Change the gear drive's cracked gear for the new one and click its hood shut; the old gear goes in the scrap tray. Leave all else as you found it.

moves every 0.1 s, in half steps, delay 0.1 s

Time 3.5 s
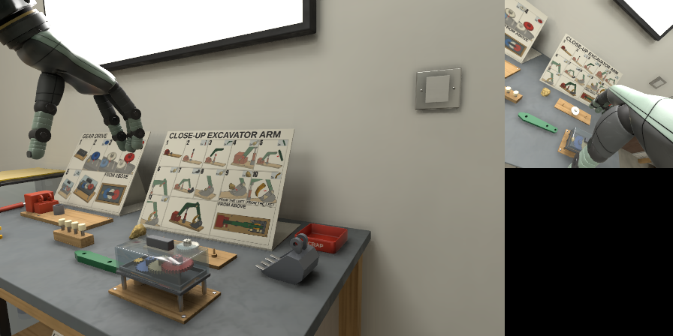C508 R432506377500600500564500577116t519487648i527625649m505626650r484626645e437501285

hold
B504500500
B516500500
B530500500
B540500500
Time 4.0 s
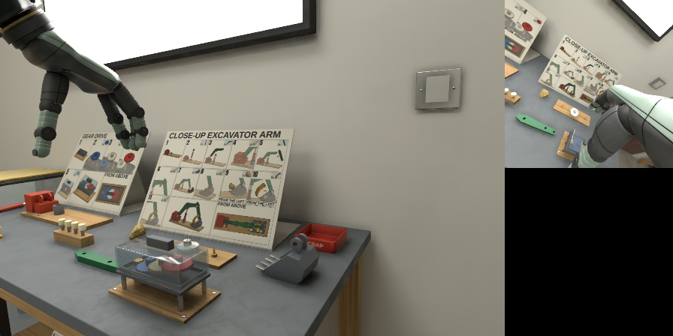C508 R434506379500600501564499577116t519487648i527625649m505626650r484626645e439501288

B545500500
B543500499
B536500499
B523500500
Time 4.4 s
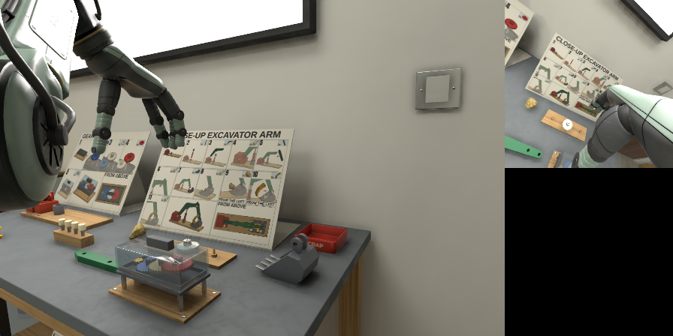C508 R447507396500600500564500577116t519487648i527625649m505626650r484626645e451501302

B509500500
hold
hold
hold
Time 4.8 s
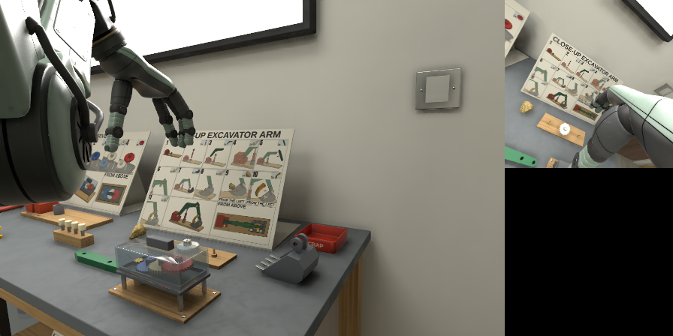C508 R449506398500600500564500577116t519487648i527625649m505626650r484626645e455500307

hold
hold
hold
hold
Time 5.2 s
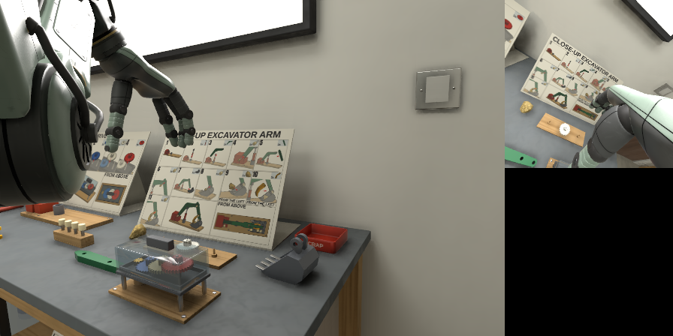C508 R450506398500600500564500577116t519487648i527625649m505626650r484626645e455501306

hold
Ri498500500m500490500r500497500
Ri496500500m500464493r500471500
Ri494500499m501438469r501436480
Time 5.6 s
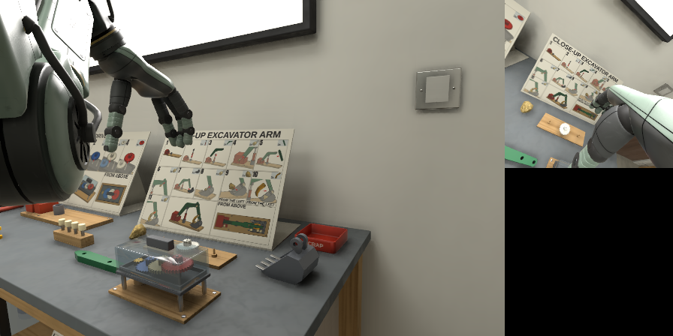C508 R449506398500600500564500577116t519487648i526625649m505619650r484623646e455501306

Ri494500499m502443451r502432450
Rm504468451r503457443
Rr502487461
hold
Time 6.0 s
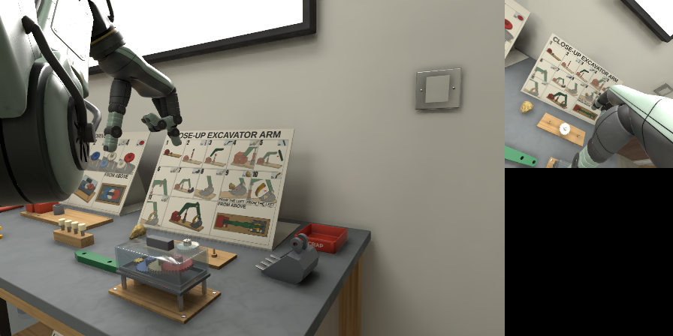C508 R449506398500600500564500577084t519487647i519625648m508553596r486548592e455501306

Rm500499497r500500493
Rr500500495
Rm500500499
R502502496t500502501i500491502
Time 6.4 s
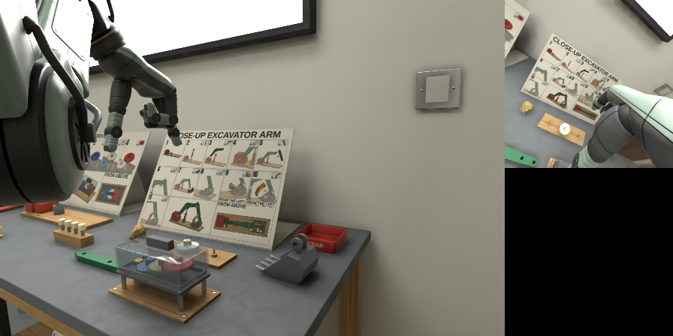C508 R449506398500600500564500577083t519487647i519625648m508552590r487548581e455501306

R507508486500498500500t500506501i500488502
R514516471502494498500t500509501i500487501
R523530449504490498500t500511501i500489500
R532544432504488498500t500509500i500490500
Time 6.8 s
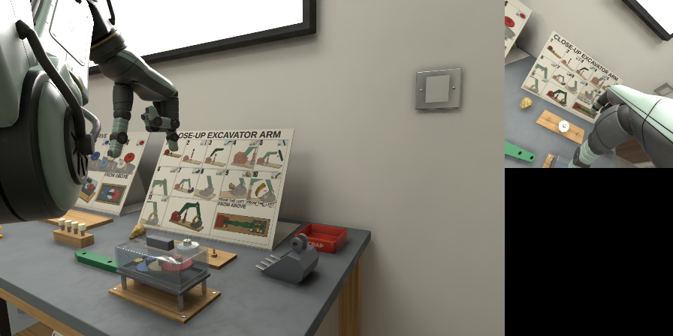C508 R452509394501600501561499579069t520494649i519611650m508552590r487548580e456503302

R534556424504486496500t500506499i500490495
R532568430504486496500t500504498i501489489
R527580443504490496500t500507500i502490485
R521590457502494498500t500508499i502491486
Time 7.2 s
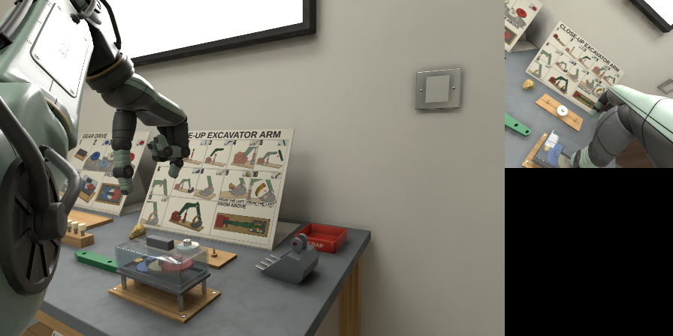C508 R459522378503600505553494585052t520504649i520595642m508552590r487548580e465509279

R511592475t500509495i502491492
R507584486t500511487i501491496
R502562494t502511482i501497499
R500536498502500500500t502510486i500497500
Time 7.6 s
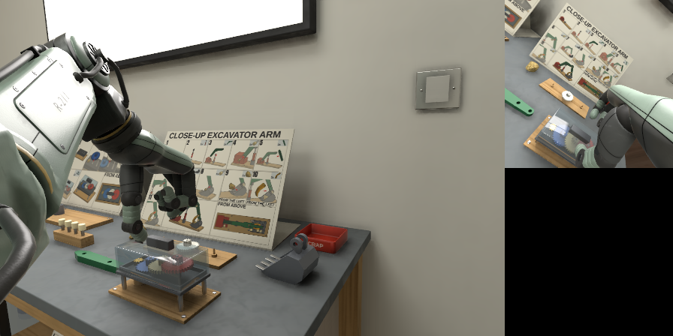C508 R461542373503600505551494586032t520517640i523584630m508552590r487548580e469511263

R500514500t501510492i500498500
R500504500t500506499i500499500
Ri501494498m500500498r500501498
Rt500496499i500499500m499500500r500501500
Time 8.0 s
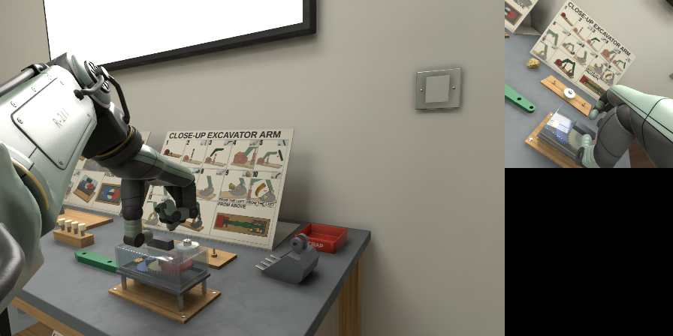C508 R461545373503600506551493586021t522528630i523582630m508553590r487548580e470510261

Rt501499499m500500501
Rt501503499m500500501r500500501
hold
Rt500502499i500498499
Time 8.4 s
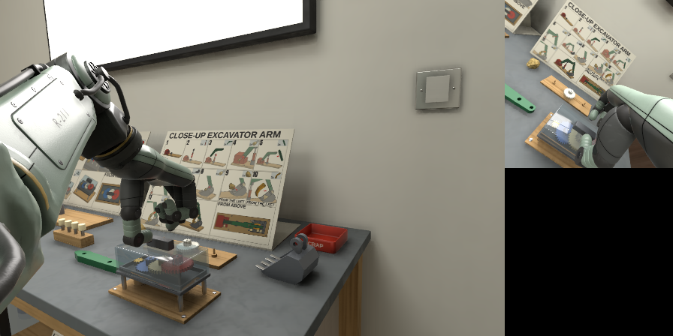C508 R461545373503600506551493586019t522529629i523581630m508552590r487549580e470510261

R500502500t499500500i500499500
R500512500500502500500t500503500i501497500
R500520498t500504501i501496501
R500518498t500505500i500495500
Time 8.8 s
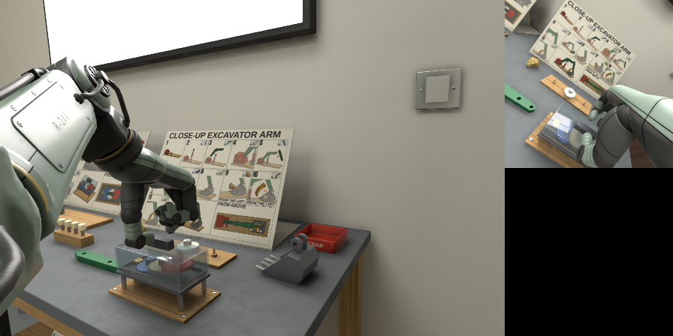C508 R461546373503600506552493585016t522531629i524579630m508552590r487549580e470510261

R500512500t500504500i500495500
R498506500i500495500
Rt500502500i501495500
R500500500t500503500i501495500
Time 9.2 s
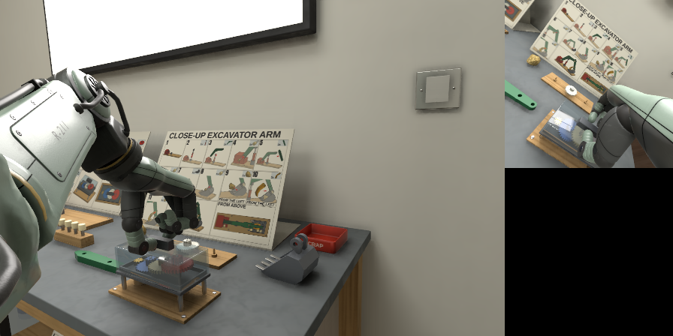C508 R461549373503600506552493585008t522536629i524572631m508552590r487549580e470510260

Rt500503500i501495500
Rt500504500i500498500
Rt500501500i500501500
Rt501506497i501493496m500500498r500500499
Rt502514492i503485491m500500496r500500496
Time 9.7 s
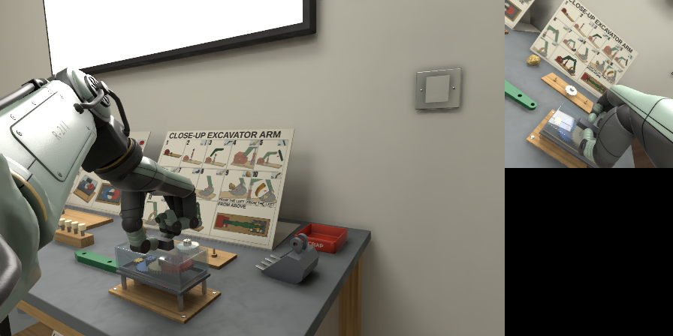C508 R461549373503600506552493585003t522539629i525570631m508552589r487549580e470510260

Rt502519489i504480487
Ri503481488m500500496r500500496
Rt502520490i502480488m500500496r500500497
Rm500500496r500500497
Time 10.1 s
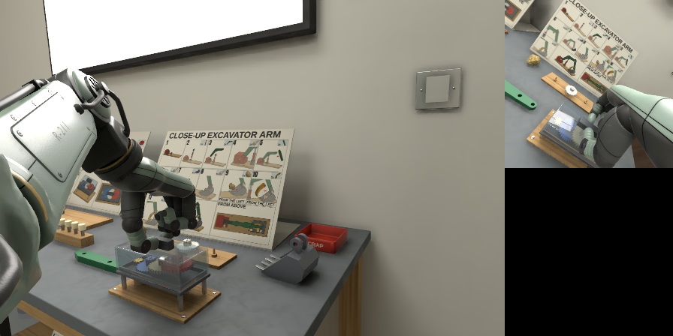C508 R461549373503600506552493585002t522540628i525568630m508553584r487549575e470510260

Rt503520489m500500496r500501497
hold
R500498498t503521488i504479486m500500496r500501497
R500494498
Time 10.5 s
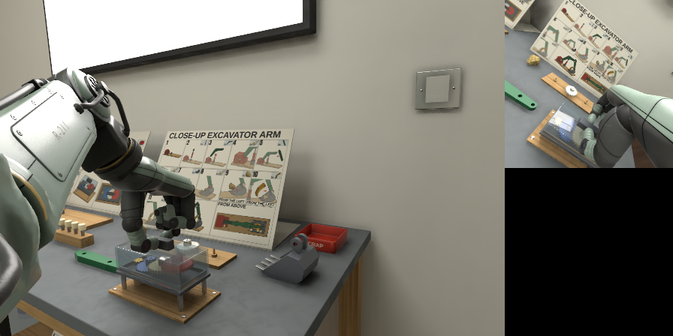C508 R461549373503600506552493585001t522540629i525568631m508553580r487550571e470510260

R500492500m500501497r500501497
R500488500
hold
hold
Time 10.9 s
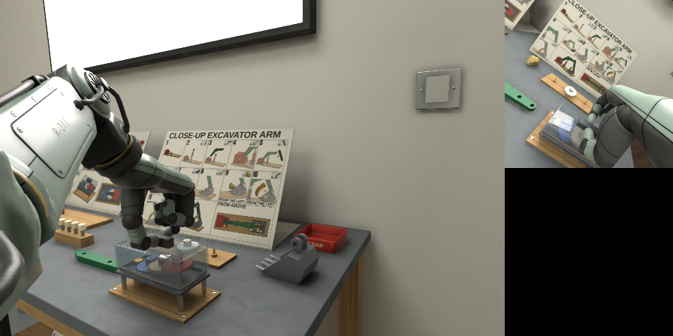C508 R461547373503600506552493585002t522540629i525567631m508554576r487551568e470510260

hold
R500488500
R500472500t503518490i503483489r500501499
R498452500t502515492i502485491m500501499
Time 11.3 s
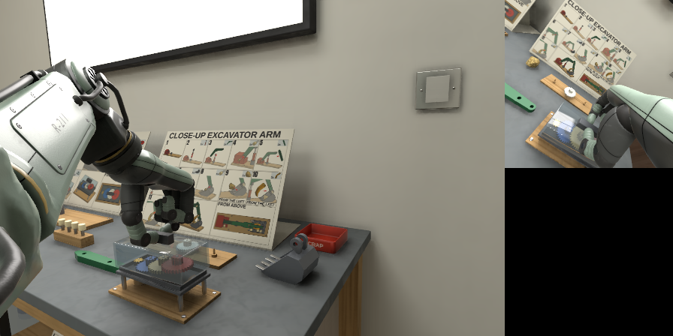C508 R461545373503600506552493585002t521540629i525567631m508554576r487551568e470510260

R494440502t503513493i502486492
R474448506t503512494i502488493
R449466515t503511495
R427484522t503511495i502489494
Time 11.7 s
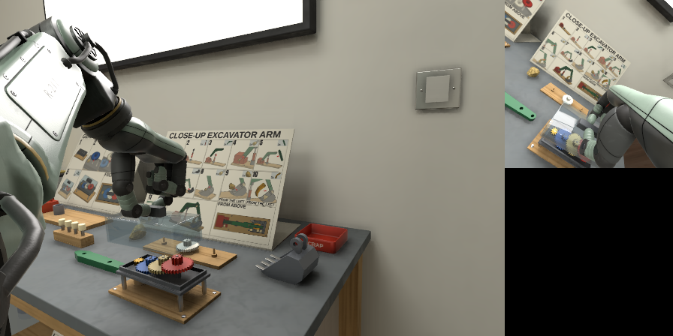C508 R457534374503600506552493585003t521540629i524567631m508555575r487552567e469511265

R410494527t503510495i502490494
R404500527
R404500527
R404502527t502509496i502491495
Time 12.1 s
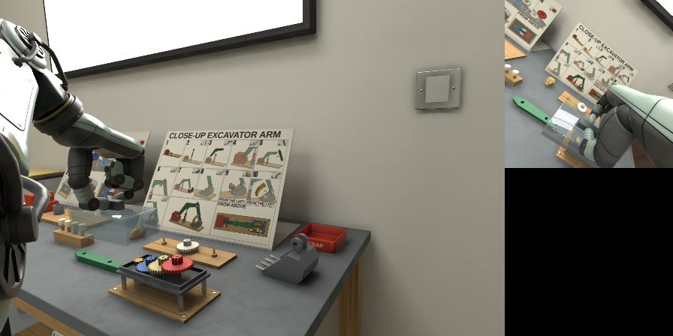C508 R437533379504600506552493585003t522539629i524567631m508555575r487552567e463510276

R408508527
R421532523
R437556518
R463576510
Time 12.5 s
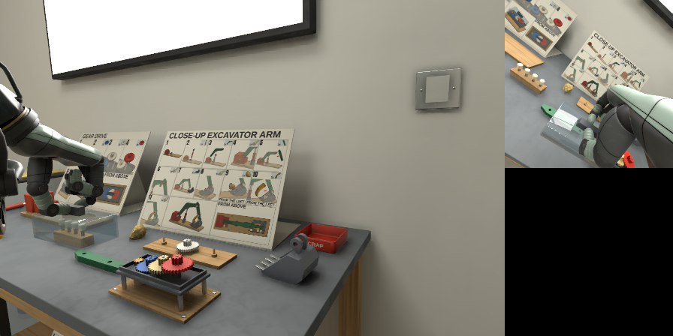C508 R418539385504600505552493585003t522539629i525567631m508555575r487552567e453507286

R486582503
R500570498
R502550498
R502532498
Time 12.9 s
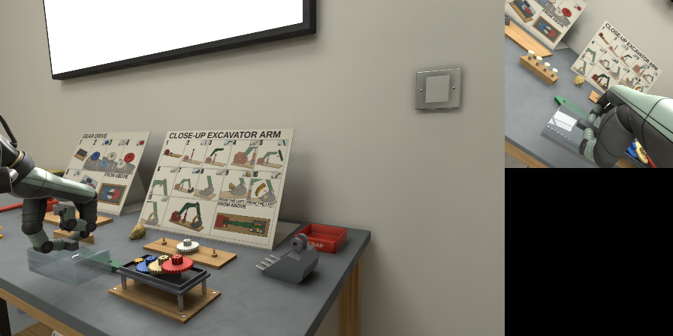C508 R415554386504600505552493585003t522539629i525567631m508555575r487552567e452507286

R502520498
R502510500
hold
hold
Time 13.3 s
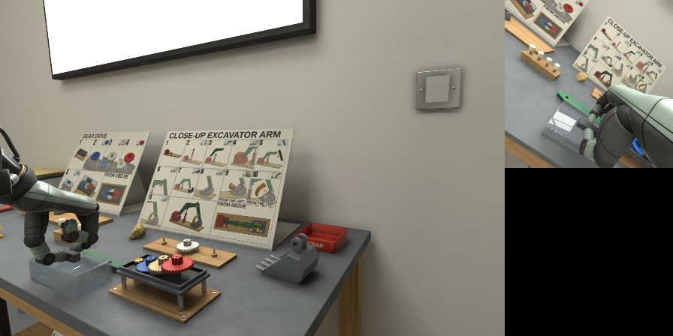C508 R415559386503600506552493585003t522539629i525567631m508555575r487552567e453507286

hold
Rt501505498i500495497
R500498500t499500500i500499500
R500496500t500499500i500501500
hold
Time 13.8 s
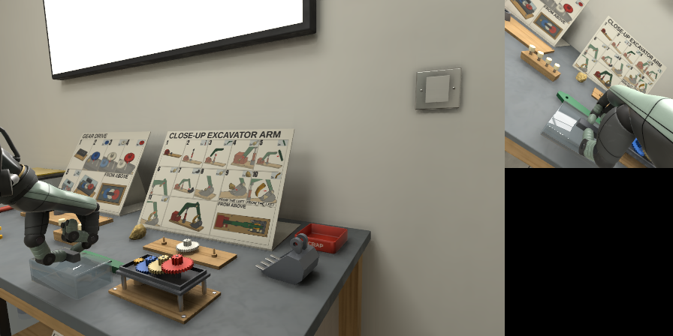C508 R415558386503600506552493585004t522539629i524567631m508555575r487552567e453507286

R500496500t500499499i500501499
R500494500t500499499i500501499
R500482500t501495500i500505500m500500501r500500501
R502466498t501493501i499511500m500499506r500498505
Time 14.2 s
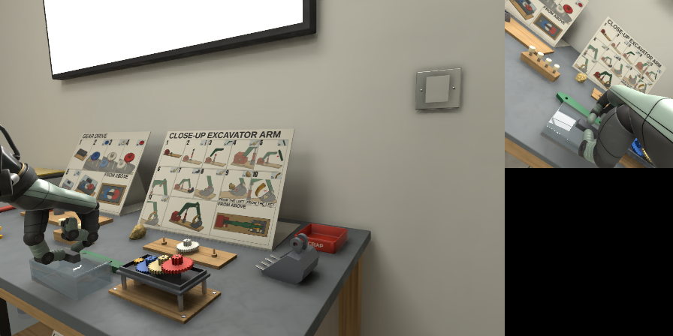C508 R415557386503600506552493585006t522537628i525569631m508555575r487552567e453507286

R514446495t500493500i498511499m500498509r500499506
R533436490t500497500m500498509r500499506
R561452480i499502500m500500507r500499506
R590476469t500502500m500500505r500499505
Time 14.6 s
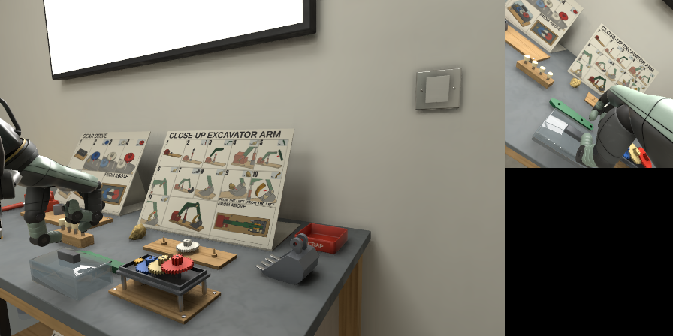C508 R418547385503600506552493585018t522530629i523581630m508552584r487550573e454507285

R604492466r500499504
R606498464
R604500464m500500501r500499502
R602502464
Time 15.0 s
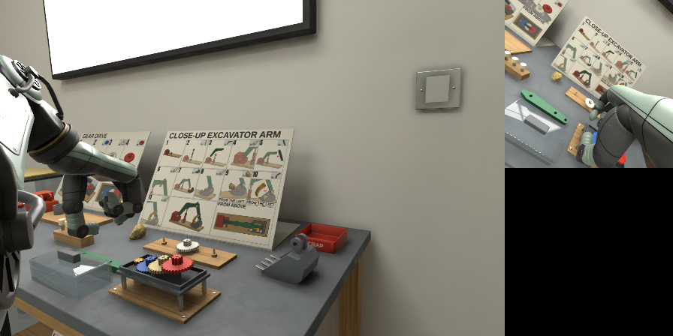C508 R440543378503600506552494585017t522531629i523581631m508552589r487549579e465510273

R602502466
R598504468
R578516474
R551530483
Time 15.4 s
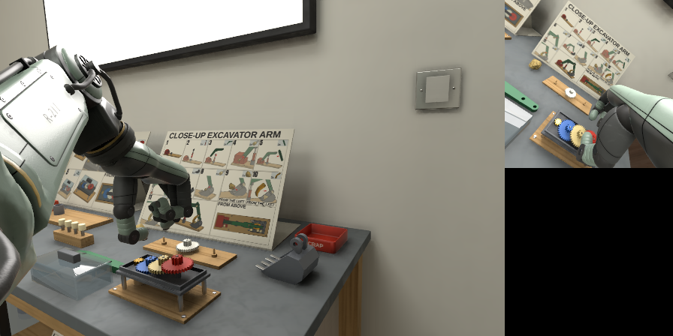C508 R462544370502600506552494585016t522532629i523581631m508552590r487548580e470510258

R525538491
R506536496
R500520500
hold
